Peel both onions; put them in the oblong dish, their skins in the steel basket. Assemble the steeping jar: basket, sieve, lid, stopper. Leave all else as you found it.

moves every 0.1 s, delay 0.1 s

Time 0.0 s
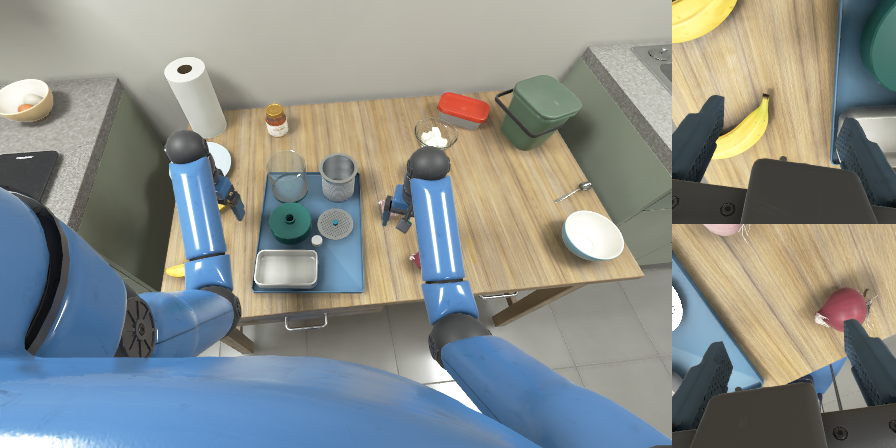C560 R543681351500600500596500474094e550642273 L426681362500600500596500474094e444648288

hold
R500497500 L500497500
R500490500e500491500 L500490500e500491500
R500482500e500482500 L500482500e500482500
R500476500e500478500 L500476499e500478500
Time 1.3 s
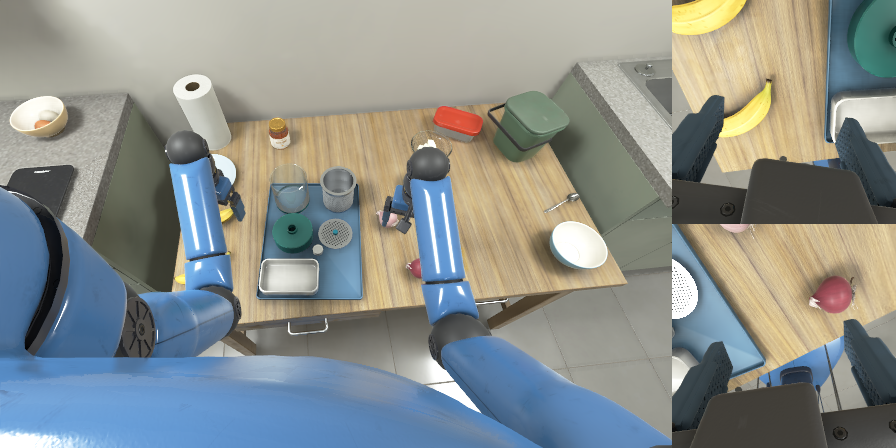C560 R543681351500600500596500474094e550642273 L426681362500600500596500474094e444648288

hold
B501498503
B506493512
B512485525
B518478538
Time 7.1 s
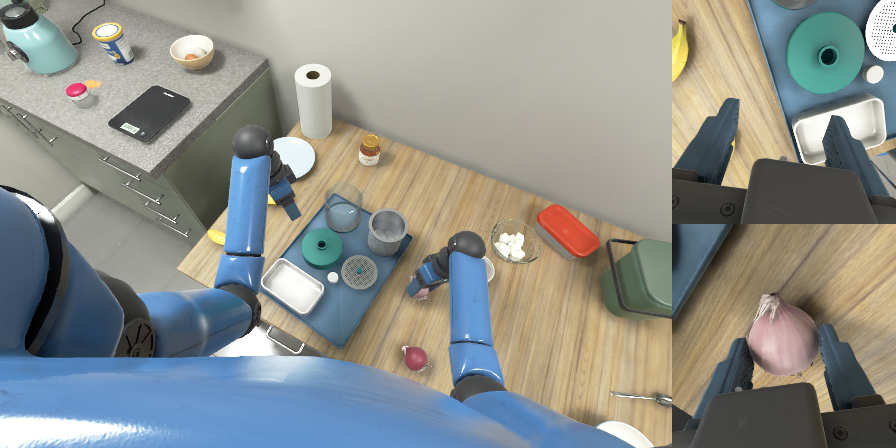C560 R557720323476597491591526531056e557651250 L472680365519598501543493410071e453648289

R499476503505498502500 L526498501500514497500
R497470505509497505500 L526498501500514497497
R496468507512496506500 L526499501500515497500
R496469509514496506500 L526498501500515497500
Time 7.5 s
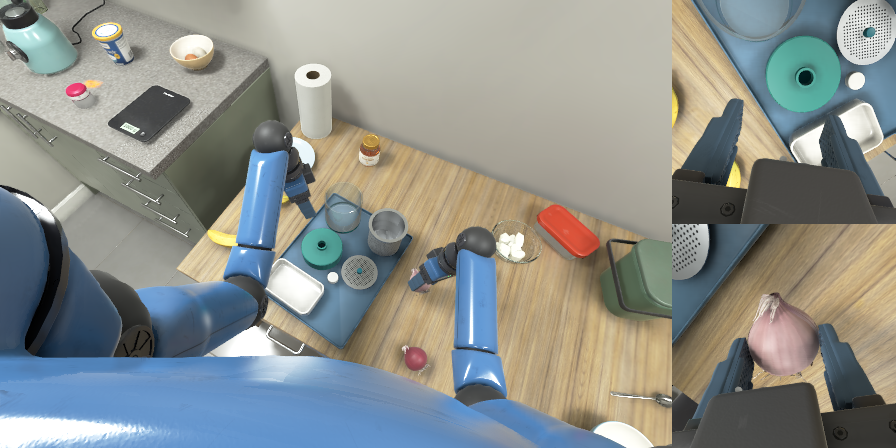C560 R556708325470595502588527538056e557651245 L484679366523597496522491403065e456646293

R496470510515496507500 L526498501500514497500
R495470510515495507500 L526499501500514497495
R495470510515495507500 L526498501501514497500
R494471512515495507500 L526498501501514497497
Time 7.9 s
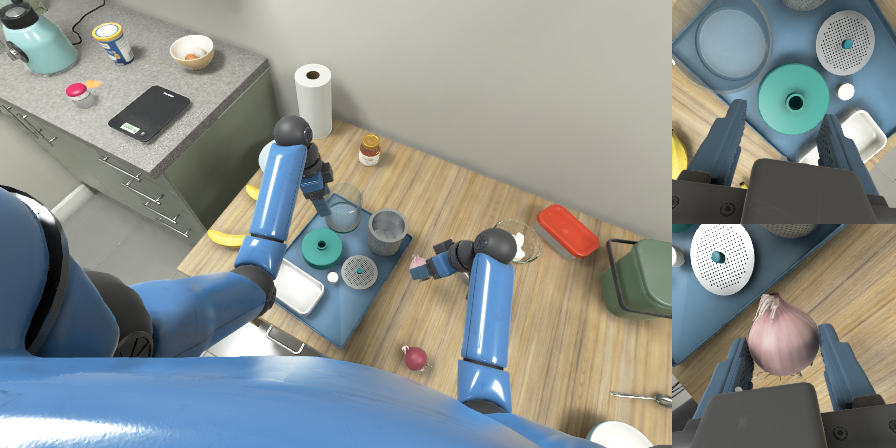C560 R554694329460589521583525551056e557652240 L495679366526596491499491400060e460644297

R493475514515495507500 L526498501501514497500
R492479517515496507500 L525499501501514497497
R490484520514496507500 L526498502501514496500
R489488523515495507500 L526498502501514496500
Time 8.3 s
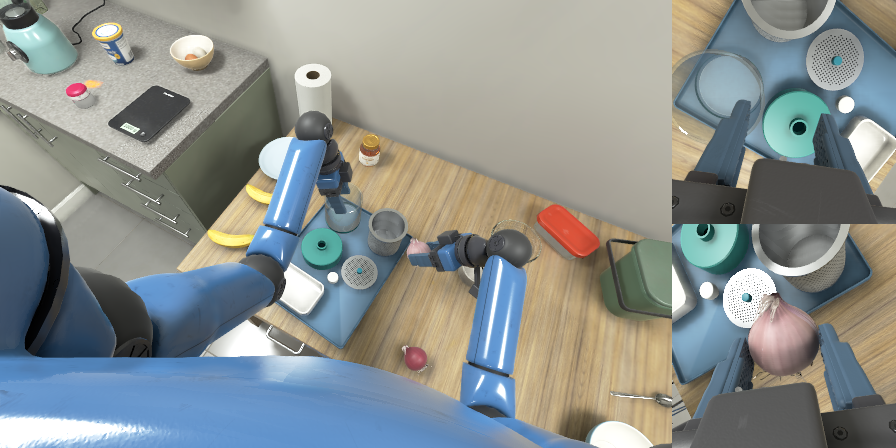C560 R550685337449578537576521561056e557652240 L507678367528595486477493403054e465641302

R487492526515495507500 L525499501501514497500
R487496528515496507500 L525499501501514497495
R487499528515495507500 L526498501501514496500
R487502527515495507500 L526498501502514496500
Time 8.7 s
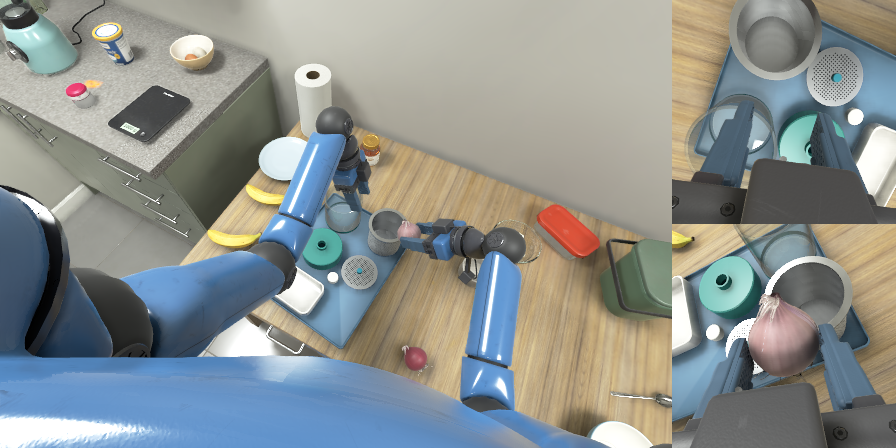C560 R544683349439562548569513571056e558652244 L518677368529594481456496410049e470637306

R488508524515496507500 L524501501502513497500
R490514520515496507500 L523504500501512498496
R492519516514496507500 L521507499501509498500
R494522513512497505500 L518510497500507498500
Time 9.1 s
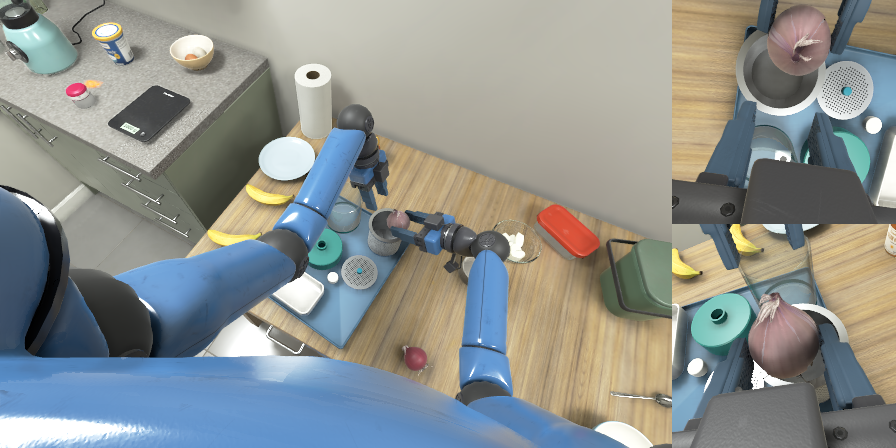C560 R540689358429543556563504577056e559651249 L529679368529593478441499419045e476633310

R496521507507498503500 L511512497500504499500
R498516502 L506511497
R499508500 L502507497
hold
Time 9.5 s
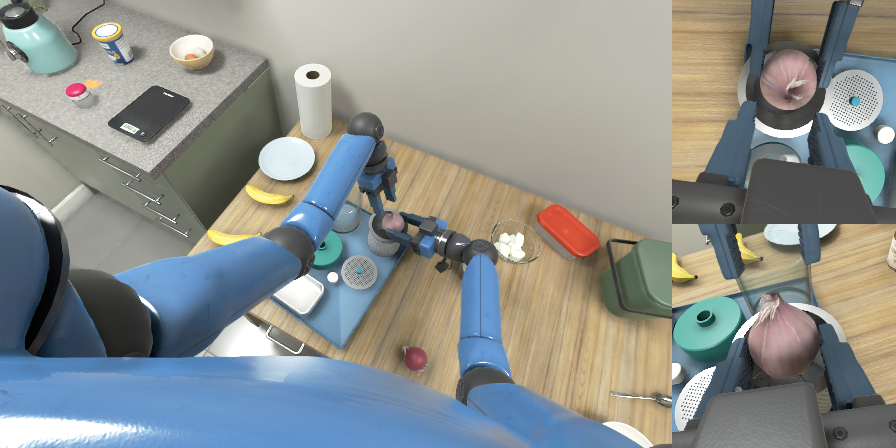C560 R539696360427538557562501578056e560650253 L532684366529593477438500422045e477633310

R500500499
hold
hold
hold
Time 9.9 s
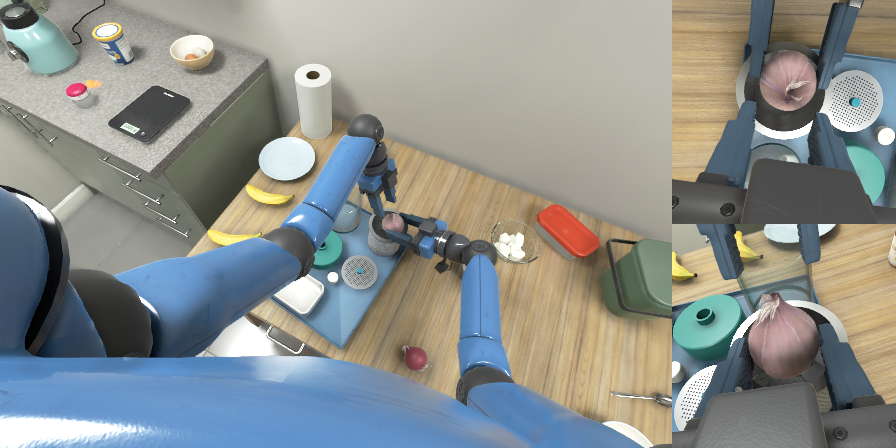C560 R539696360427538557562501578056e560650253 L532684366529593477438500421045e477633310

R499499499 L499499500
hold
hold
R500499500501500500500
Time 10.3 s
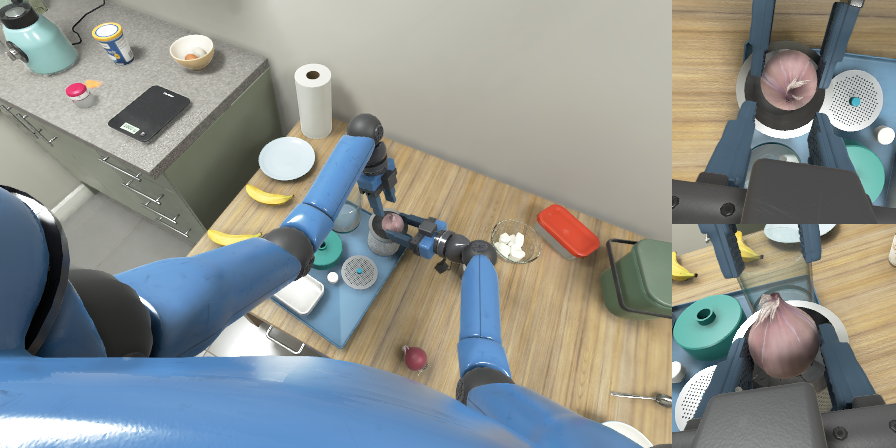C560 R539696360427538557562501578056e560650253 L532684366529593477438500421045e477633310

hold
hold
hold
hold
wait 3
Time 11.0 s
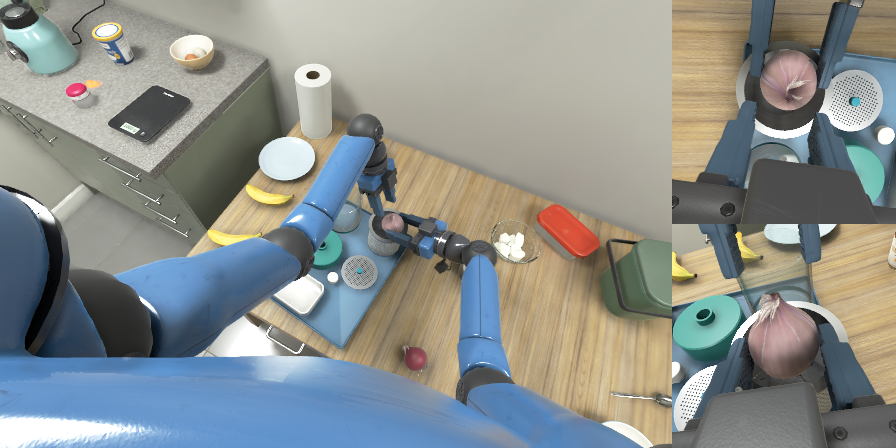C560 R539696360427538557562500578056e560650253 L532684366529593477438500421045e477633310

hold
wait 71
L501505498500500499497
L502510496
L502511495
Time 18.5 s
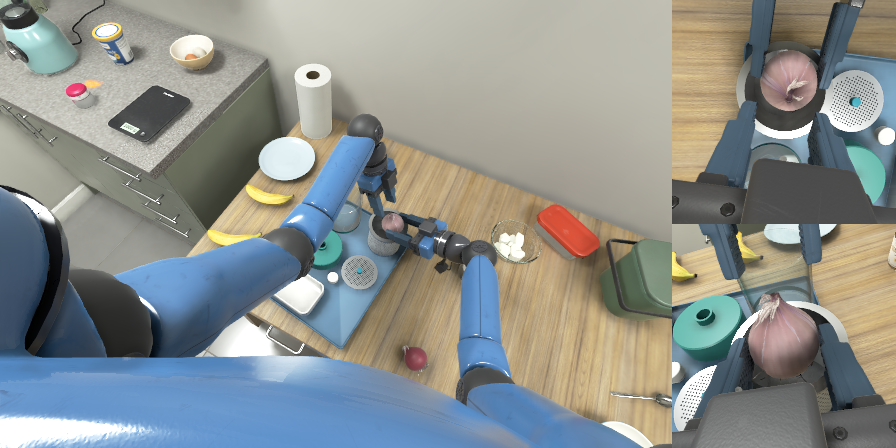C560 R539696360427538557562500578056e560650253 L532685366530593477438500421045e477633309

L502509496
L502505498
hold
hold
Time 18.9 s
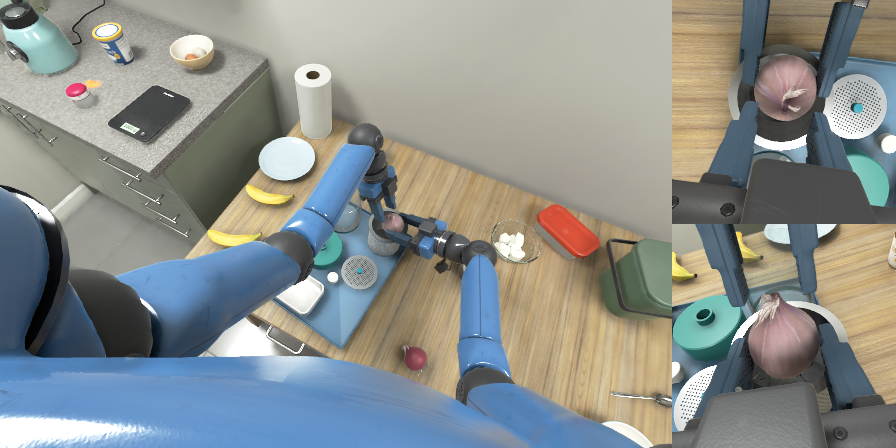C560 R539696360427538557562500578056e560650253 L533689365530593477438500421042e477634308

L500499500500500499460
L499499500500500499460
L499500500500500500472
hold
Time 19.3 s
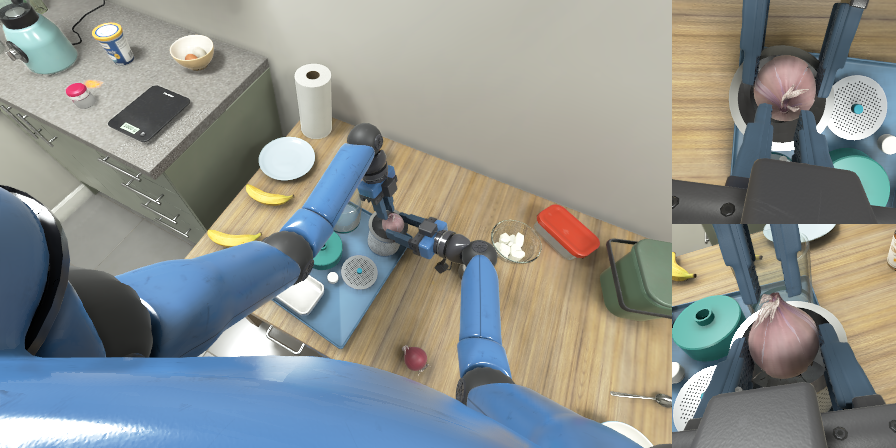C560 R539696360427538557562500579056e560650253 L533688365531592477438501421008e477634308

hold
hold
L500501499500500500540
L500501499500500500540
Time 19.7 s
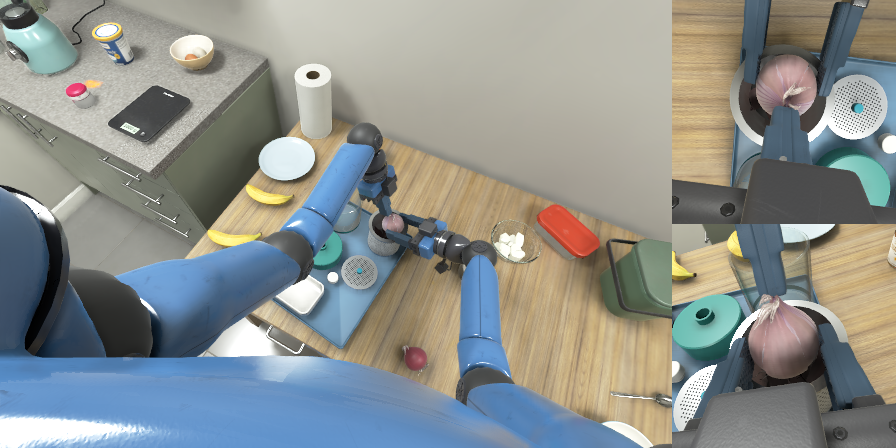C560 R539696360428538557562500578056e560650253 L533688365530592477438500421000e477634308

L500501499500500500540
L500501499500500500540
L501501500500500500540
L501500500500500500540
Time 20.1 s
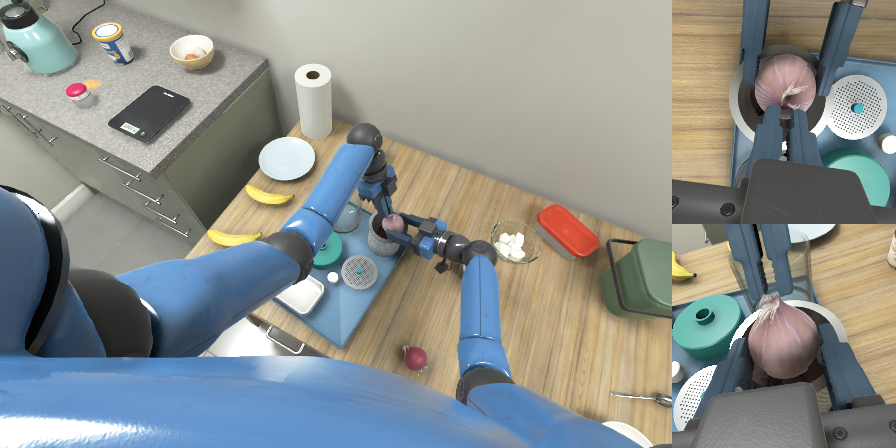C560 R539696360427538557562500578056e560650253 L533689365531592476438500421023e477634308

L500499500501500500540
R500500499
hold
hold
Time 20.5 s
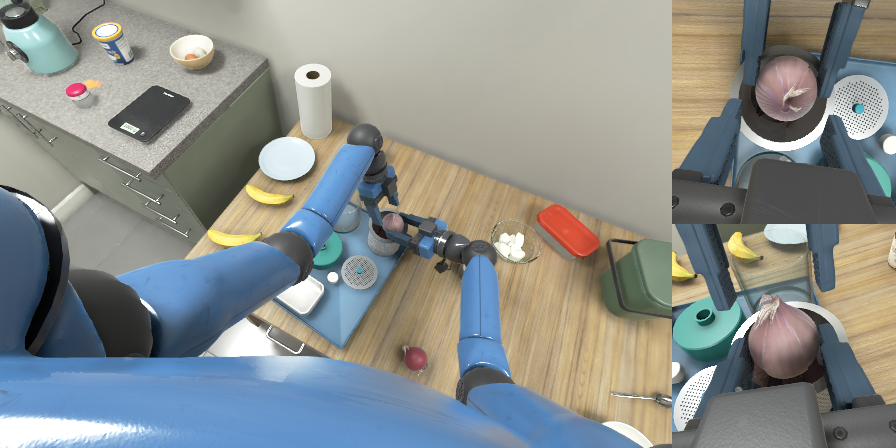C560 R539696360427538557562500579056e560650253 L533689365531592477438501421071e477634308

hold
hold
hold
hold
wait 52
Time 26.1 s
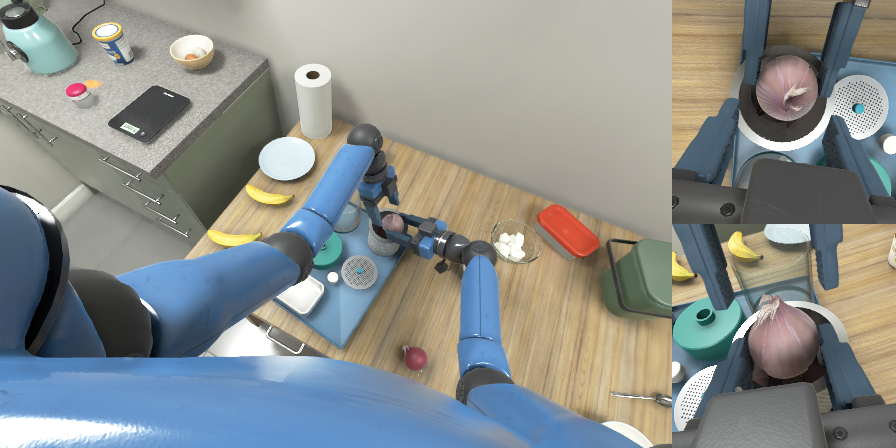C560 R539696360427538557562500578056e560650253 L533689365531592477438501421071e477634308

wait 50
R499499500 L500500500
R497499503501500502500 L498504501499500500500
R494499505503500504500 L497509502498500499500
R493498506503500504500 L495514503498500498500
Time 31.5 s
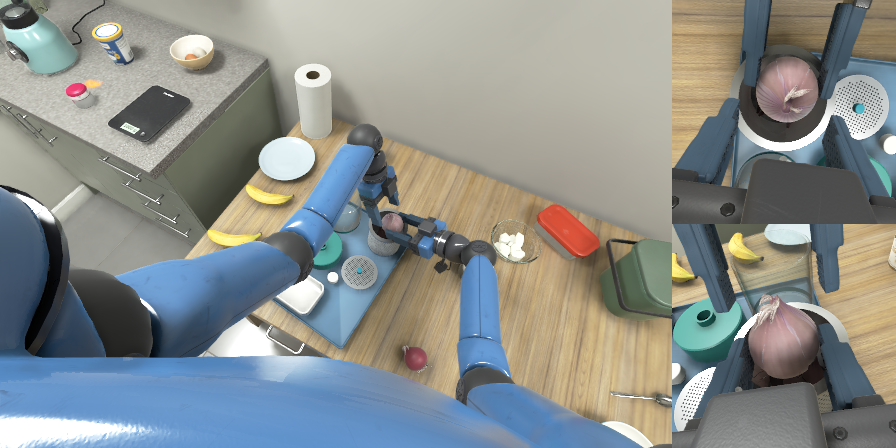C560 R538696361427536558562500578056e560649254 L533690365531592476438500422071e477633309

R492498506503500504500 L494517504498500498500
R492498506503500504500 L495514503498500498500
R494498505503501503500 L497510503498500498500
R497498502502501502500 L498505501
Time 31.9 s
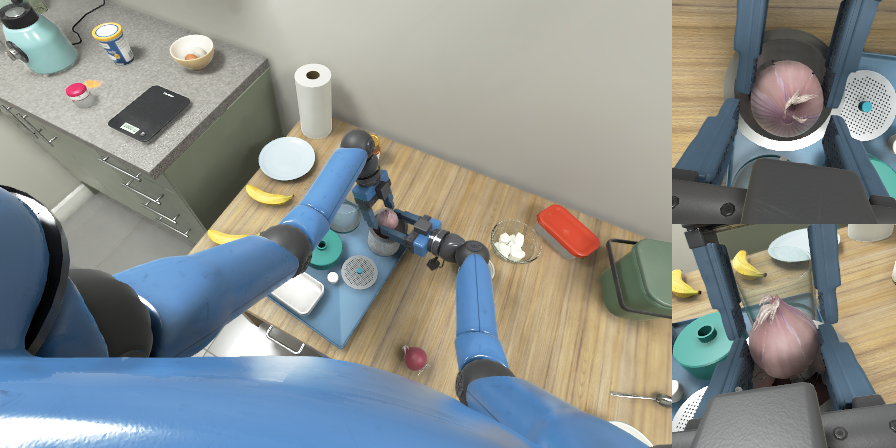C560 R535695364425528559562500578056e561649257 L531696366534590473438499422071e476632312

R499499500 L500501500
hold
L500499499500500500460
L500499500500500500460
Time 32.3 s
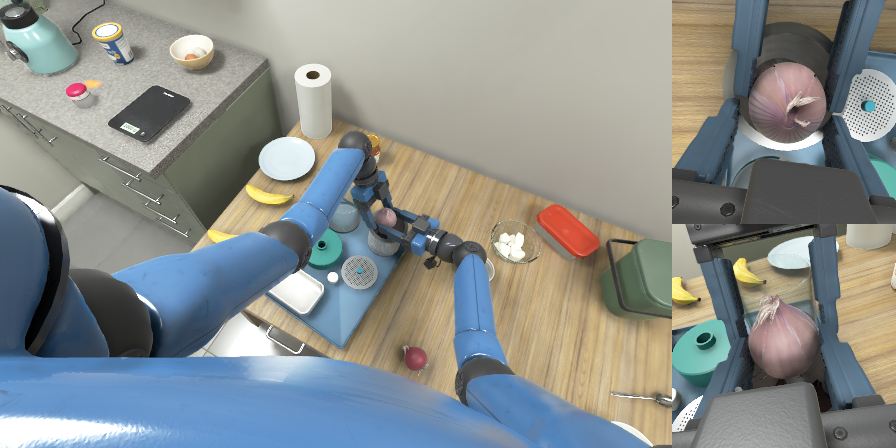C560 R534695364425527560563500578056e560649257 L530697367534590472438499422071e476631312

L500500500500500500460
hold
L500500499500500500460
L500499499500500500490
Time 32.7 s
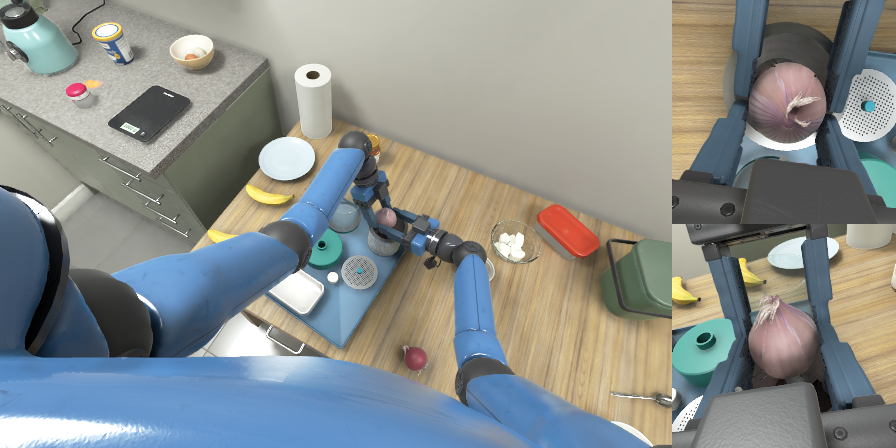C560 R534695364425527560563500578056e560649257 L530697367534590472438499422055e476631312

L500499499500500500490
L499500500500501500490
L499500500
hold
L500499499500500500500
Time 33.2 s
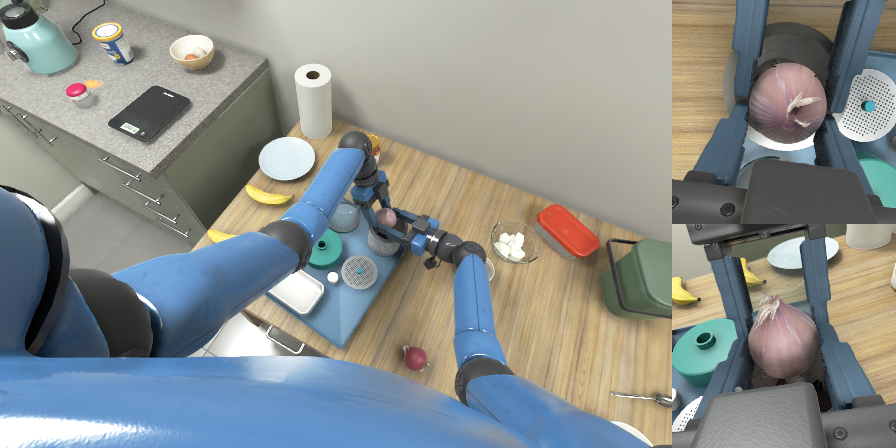C560 R534695364425527560563500578056e560649257 L530697367534590472438499422055e476631312

hold
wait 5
R500500500500500500518
hold
hold
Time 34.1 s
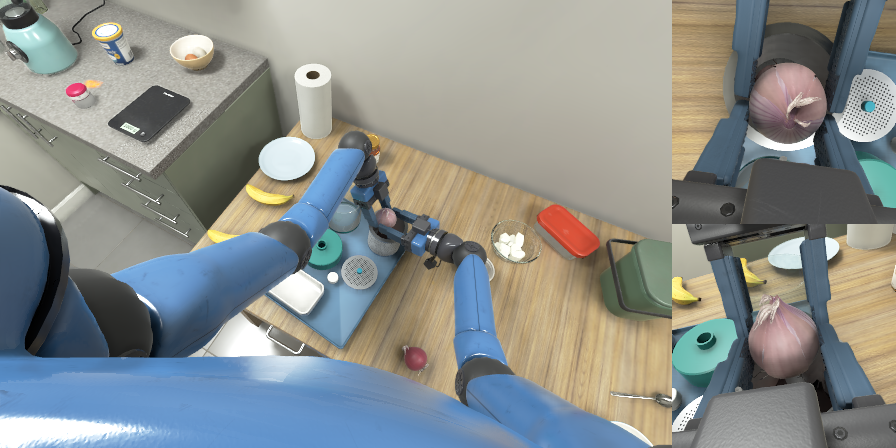C560 R534695364425527560562500578056e560649257 L530697367534590473438499421055e476631312

hold
hold
hold
hold
R500498499501500501500 L500500501502500502500
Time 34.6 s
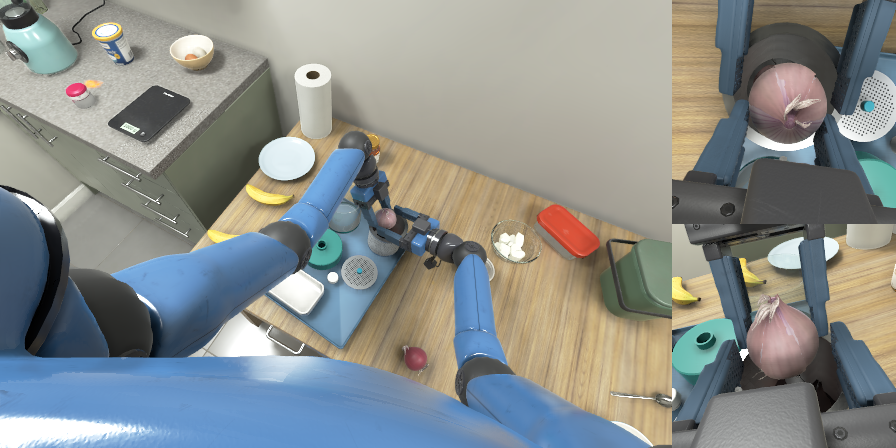C560 R534695364425527560563500578074e560649257 L530697367534590472438499422055e476631312

R501497498503499503500 L500500501504500505500
R503497496504499505500 L499500500505500507500
R505496496504500506496 L499500500506500508500
R505494496505500506500 L500501500507500508500
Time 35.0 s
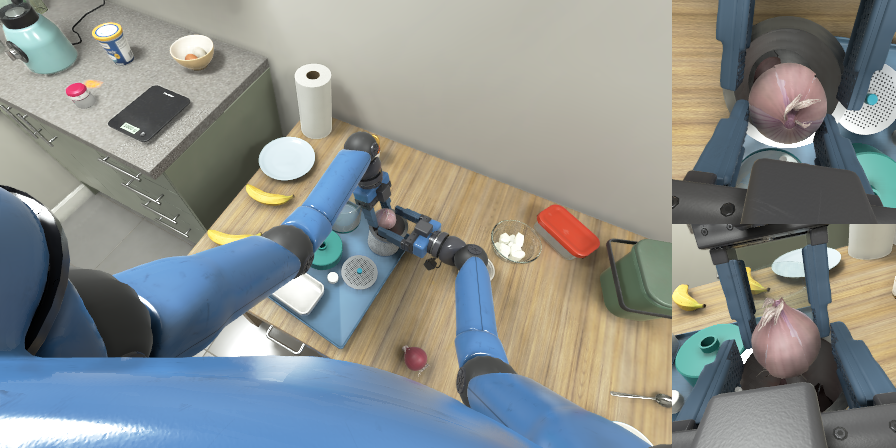C560 R535694363423519561562500579074e561648257 L530698367525594479438499422055e477633309

R504492496505500506478 L500501500507500508500
R503490496505500506500 L499501500506500508500
R503489496504501506462 L499500500506500508500
R502488497503500505500 L500500500505500506500
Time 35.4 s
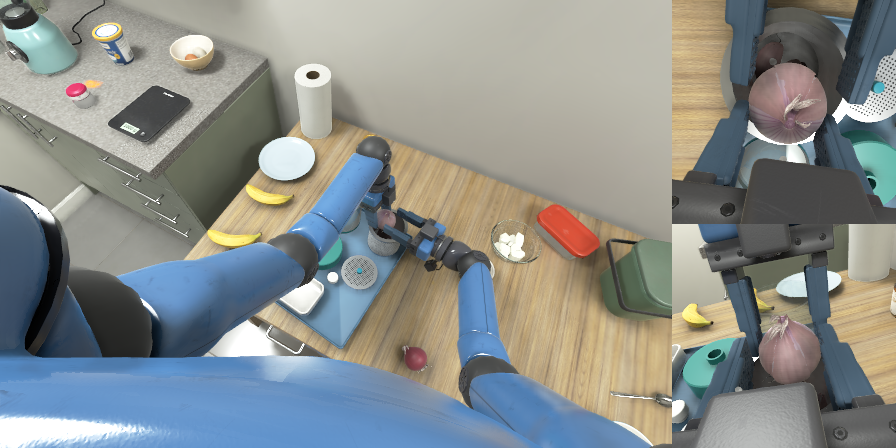C560 R537690361422507562562500578041e562649257 L530698367513598489438499422055e480634306

R500488499503500503500 L500500500504500504500
R499489501 L500499500502500502500
R497492501
hold
